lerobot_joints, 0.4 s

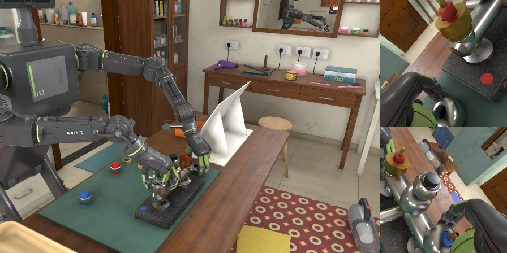R joints 79 27 -84 68 74 -50 12, 648 -97 121, 1 2 -100, 85 52 2, 47, tips 15 15 124, 24 77 125, 7 77 125, -10 43 56, -22 42 51. L joints 82 34 -108 68 78 -31 22, 633 183 28, -1 0 -100, -92 40 1, 50, tips 15 -14 124, 23 -80 126, 6 -79 125, -10 -40 66, -22 -40 60. Torso joints 446. Base. Camera 1076 -746 652, -42 82 -40, 88 47 3
{"right_j1.pos": 79.4, "right_j2.pos": 26.8, "right_j3.pos": -84.3, "right_j4.pos": 67.9, "right_j5.pos": 73.8, "right_j6.pos": -49.7, "right_j7.pos": 12.4, "right_grip.pos": 49, "right_thumb_x.pos": 15.4, "right_thumb_y.pos": 14.5, "right_thumb_z.pos": 124.2, "right_index_x.pos": 24.2, "right_index_y.pos": 76.7, "right_index_z.pos": 125.4, "right_middle_x.pos": 6.5, "right_middle_y.pos": 76.6, "right_middle_z.pos": 125.1, "right_ring_x.pos": -9.8, "right_ring_y.pos": 42.6, "right_ring_z.pos": 55.9, "right_little_x.pos": -21.8, "right_little_y.pos": 41.5, "right_little_z.pos": 50.9, "left_j1.pos": 82.0, "left_j2.pos": 33.5, "left_j3.pos": -108.0, "left_j4.pos": 68.4, "left_j5.pos": 78.5, "left_j6.pos": -31.4, "left_j7.pos": 21.7, "left_grip.pos": 52, "left_thumb_x.pos": 15.1, "left_thumb_y.pos": -14.1, "left_thumb_z.pos": 124.5, "left_index_x.pos": 23.4, "left_index_y.pos": -79.6, "left_index_z.pos": 125.6, "left_middle_x.pos": 5.8, "left_middle_y.pos": -78.8, "left_middle_z.pos": 125.1, "left_ring_x.pos": -10.0, "left_ring_y.pos": -39.9, "left_ring_z.pos": 66.0, "left_little_x.pos": -21.6, "left_little_y.pos": -39.5, "left_little_z.pos": 59.6, "t1.pos": 445.9, "forward.pos": 0.0, "left.pos": 0.0, "turn_left.pos": 0.0}

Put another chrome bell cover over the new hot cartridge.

{"right_j1.pos": 79.2, "right_j2.pos": 26.8, "right_j3.pos": -84.5, "right_j4.pos": 67.7, "right_j5.pos": 73.8, "right_j6.pos": -49.6, "right_j7.pos": 12.3, "right_grip.pos": 33, "right_thumb_x.pos": 16.0, "right_thumb_y.pos": 29.5, "right_thumb_z.pos": 122.2, "right_index_x.pos": 23.1, "right_index_y.pos": 70.0, "right_index_z.pos": 124.4, "right_middle_x.pos": 5.8, "right_middle_y.pos": 72.1, "right_middle_z.pos": 124.0, "right_ring_x.pos": -10.0, "right_ring_y.pos": 42.6, "right_ring_z.pos": 55.9, "right_little_x.pos": -21.4, "right_little_y.pos": 41.3, "right_little_z.pos": 51.2, "left_j1.pos": 84.4, "left_j2.pos": 34.5, "left_j3.pos": -107.1, "left_j4.pos": 70.8, "left_j5.pos": 78.8, "left_j6.pos": -34.1, "left_j7.pos": 22.1, "left_grip.pos": 32, "left_thumb_x.pos": 17.7, "left_thumb_y.pos": -50.2, "left_thumb_z.pos": 114.3, "left_index_x.pos": 22.5, "left_index_y.pos": -63.4, "left_index_z.pos": 122.6, "left_middle_x.pos": 5.7, "left_middle_y.pos": -63.1, "left_middle_z.pos": 120.4, "left_ring_x.pos": -10.0, "left_ring_y.pos": -39.8, "left_ring_z.pos": 63.0, "left_little_x.pos": -20.6, "left_little_y.pos": -39.5, "left_little_z.pos": 56.7, "t1.pos": 445.8, "forward.pos": 0.0, "left.pos": 0.0, "turn_left.pos": 0.0}
